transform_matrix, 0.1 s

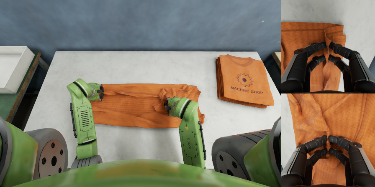R 363 -170 38, 42 0 -91, -90 -11 -42, 0, tips 18 -8 146, 18 8 143, -18 9 145, -18 -8 145. L 451 247 29, 43 0 -90, 90 -1 43, 1, tips 18 7 145, 18 -11 144, -18 -11 144, -18 6 145. Base. Head 0 63. Camera 94 0 720, 45 0 -89, 0 -100 0
right matrix: 0.102 -0.901 0.421 0.363 -0.993 -0.115 -0.004 -0.170 0.052 -0.418 -0.907 0.038; gripper: 0.000; thumb: 0.018 -0.008 0.146; index: 0.018 0.008 0.143; middle: -0.018 0.009 0.145; ring: -0.018 -0.008 0.145
left matrix: 0.007 0.905 0.426 0.451 1.000 -0.007 -0.002 0.247 0.001 0.426 -0.905 0.029; gripper: 0.001; thumb: 0.018 0.007 0.145; index: 0.018 -0.011 0.144; middle: -0.018 -0.011 0.144; ring: -0.018 0.006 0.145
base: 0.000 0.000 0.000
head: -0.001 1.101

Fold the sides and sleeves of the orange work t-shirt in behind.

right matrix: 0.103 -0.901 0.422 0.363 -0.993 -0.115 -0.004 -0.170 0.052 -0.419 -0.907 0.038; gripper: 0.052; thumb: 0.018 -0.035 0.146; index: 0.018 0.035 0.147; middle: -0.018 0.036 0.146; ring: -0.018 -0.035 0.146
left matrix: 0.007 0.905 0.426 0.451 1.000 -0.007 -0.002 0.247 0.001 0.426 -0.905 0.030; gripper: 0.053; thumb: 0.018 0.035 0.147; index: 0.018 -0.035 0.146; middle: -0.018 -0.036 0.146; ring: -0.018 0.036 0.146
